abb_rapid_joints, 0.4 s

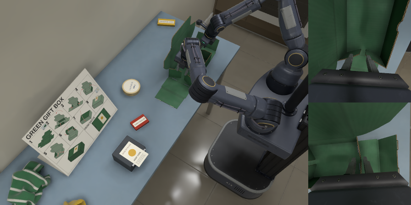R joints 0 42 22 96 -57 46 52, 548 -106 86, 31 1 -95, 3 -100 0, 23. L joints 19 57 55 87 -70 74 -34, 545 105 83, 13 0 -99, -99 -4 -13, 41. Torso joints 517. Base. Camera 138 986 1284, 30 -44 -85, -83 -56 0
T_ROB_R: MoveAbsJ [0.4,41.8,21.7,96.3,-57.2,45.6,51.6], vmax, fine, tool0;
T_ROB_R: g_MoveTo 22.6;
T_ROB_L: MoveAbsJ [18.6,57.3,54.8,87.2,-70.3,73.6,-33.6], vmax, fine, tool0;
T_ROB_L: g_MoveTo 40.8;
Set_torso [516.6];
Set_base [0.0,0.0,0.0];

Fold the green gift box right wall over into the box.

T_ROB_R: MoveAbsJ [15.3,41.7,30.8,83.5,-37.3,61.1,24.3], vmax, fine, tool0;
T_ROB_R: g_MoveTo 24.6;
T_ROB_L: MoveAbsJ [18.7,58.2,54.1,86.9,-70.4,73.7,-33.9], vmax, fine, tool0;
T_ROB_L: g_MoveTo 42.8;
Set_base [0.0,-0.1,0.0];
